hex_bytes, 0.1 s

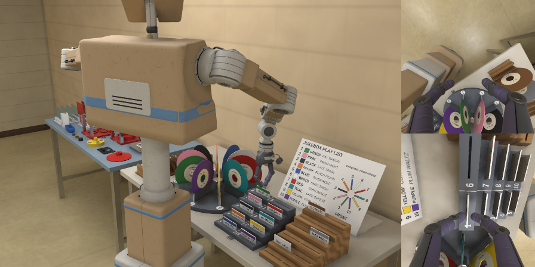R 254 722 1537, -3 100 -2, -81 -4 -59, 9, tips 0 -13 146, 0 13 146. L -363 570 1788, 0 100 -6, -3 6 100, 52, tips 0 34 146, 0 -34 146. Base. Camera 880, 0 31 95, 100 1 0

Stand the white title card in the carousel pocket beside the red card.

8D387D7E380E806801DAA8008008008008008007FD7FC7FE800800800959800800800800800800800800800
